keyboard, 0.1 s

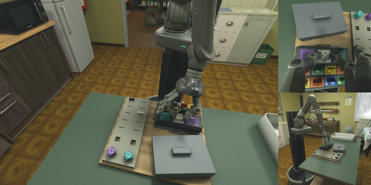R 177 492 385, -22 88 -43, -96 -12 26, 21, tips 0 -22 175, 30 99 175, 0 22 178, -30 95 176. Base. Camera 580, -1 68 74, 100 1 0

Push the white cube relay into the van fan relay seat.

> x14 thumb 0 -17 7 middle 0 28 13
